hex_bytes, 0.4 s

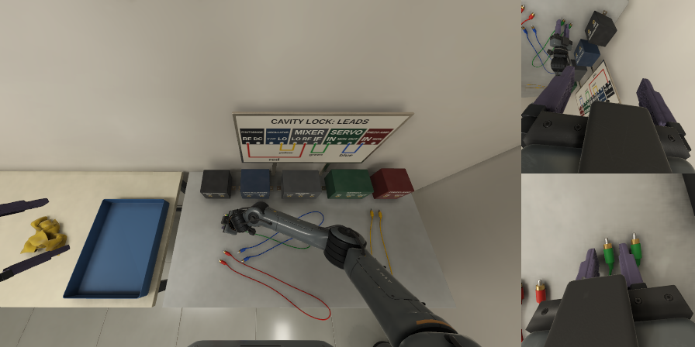R -164 852 147, -45 89 11, 23 0 97, 32. L -430 363 55, 28 79 54, -40 -42 82, 94. Base. Head 0 64. Camera 873, 0 90 44, 100 0 0

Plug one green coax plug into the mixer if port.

7F4800820800800800FF7800800800800800800000800800800800800
